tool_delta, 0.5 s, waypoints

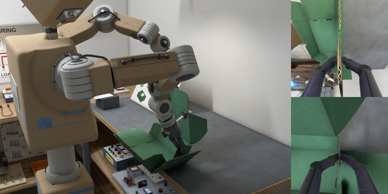R 126 586 1145, 36 89 27, 49 7 -87, 0, tips 0 -7 145, 0 6 146. L 88 426 1296, 13 96 -26, 89 0 45, 0, tips 0 11 144, 0 -2 144. Base. Camera 659, -1 30 95, 100 2 0

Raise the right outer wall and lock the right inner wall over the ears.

R478500507500500500500t500524485i500463473 L502497497500500499500t500476487i500533475
